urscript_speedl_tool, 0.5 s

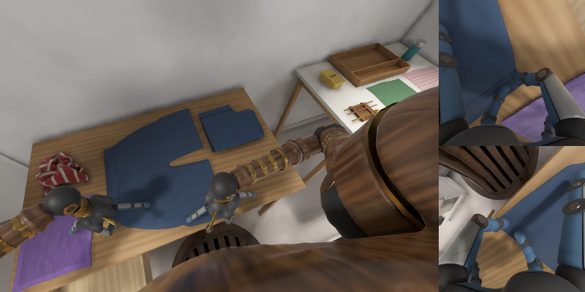R 12 808 177, 0 100 0, -35 0 94, 23, tips 0 -22 177, 143 0 161, 0 21 177, -144 0 159. L -433 807 134, 0 100 0, 35 0 -94, 22, tips 0 22 177, 145 0 159, 0 -20 176, -144 0 159. Base. Head -21 59. Camera 1595, 0 86 51, 100 0 0

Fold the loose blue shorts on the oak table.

speedl(in_tool([0.000, 0.000, 0.003, 0.00, 0.00, 0.00]), a=5) # right
rq_move(217) # right
set_thumb([0.000, -0.009, 0.005]) # right
set_index([0.006, 0.000, -0.005]) # right
set_middle([0.000, 0.019, 0.009]) # right
set_ring([-0.007, 0.000, -0.004]) # right
speedl(in_tool([0.000, 0.000, 0.003, 0.00, 0.00, 0.00]), a=5) # left
rq_move(218) # left
set_thumb([0.000, 0.018, 0.011]) # left
set_index([0.003, 0.000, -0.003]) # left
set_middle([0.000, -0.023, 0.014]) # left
set_ring([-0.012, 0.000, -0.011]) # left
set_base([0.000, 0.000, 0.000])
set_head([0.00, 0.00])
